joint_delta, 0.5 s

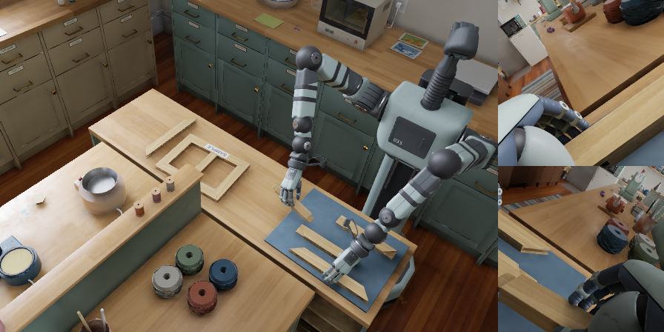R joints 142 41 9 123 3 17 -25, 502 -221 88, 8 32 -94, 100 -1 8, 26, tips 12 21 105, 18 57 105, 3 62 106, -11 60 102. L joints 117 -11 12 86 1 15 20, 621 13 25, 11 -33 -94, -99 -3 -10, 48, tips 13 -9 105, 18 -69 105, 3 -70 105, -10 -70 102. Torso joints 733. Base. Camera 1411 195 1303, -56 -39 -73, -62 78 6

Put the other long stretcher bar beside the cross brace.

R500499500499500499501498t500502499i500501500m500497499r500498500 L498499500499501501500487t499495500i500508500m500508500r500508500 B500500500
